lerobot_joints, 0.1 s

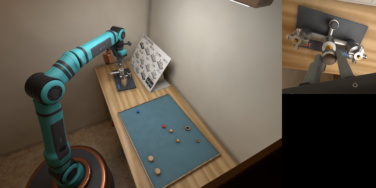R joints -19 12 80 0 87 -164, 738 238 170, 0 0 -100, 6 -100 0, 31. Camera 214 -563 825, 46 51 -73, 74 -67 0
{"j1.pos": -19.5, "j2.pos": 12.1, "j3.pos": 80.4, "j4.pos": -0.1, "j5.pos": 87.5, "j6.pos": -163.8, "grip.pos": 28}

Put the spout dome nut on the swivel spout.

{"j1.pos": -19.5, "j2.pos": 12.0, "j3.pos": 81.4, "j4.pos": -0.1, "j5.pos": 86.6, "j6.pos": -163.8, "grip.pos": 17}
